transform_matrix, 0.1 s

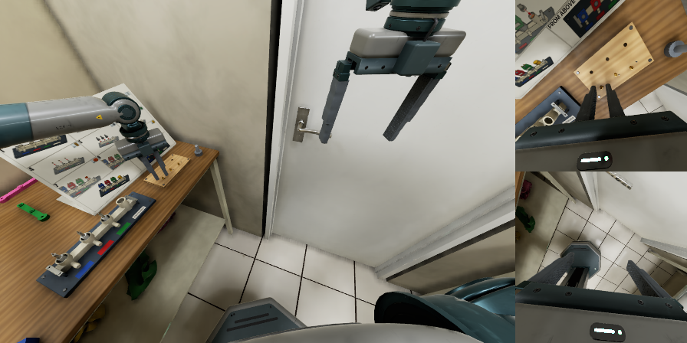R 391 -268 315, 0 0 -100, -12 -99 0, 128. L 635 267 42, 0 0 -100, 50 -87 0, 23. Base. Camera 134 -14 514, 68 -12 -72, -18 -98 0
right matrix: 0.993 -0.121 0.002 0.391 -0.121 -0.993 -0.003 -0.268 0.003 0.003 -1.000 0.315; gripper: 0.128
left matrix: 0.866 0.499 -0.003 0.635 0.499 -0.866 -0.001 0.267 -0.003 0.000 -1.000 0.042; gripper: 0.023
base: 0.000 0.000 0.000

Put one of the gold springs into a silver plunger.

right matrix: 0.993 -0.121 0.002 0.391 -0.121 -0.993 -0.004 -0.268 0.003 0.004 -1.000 0.315
left matrix: 0.866 0.499 -0.001 0.635 0.499 -0.866 -0.001 0.267 -0.002 0.001 -1.000 0.031
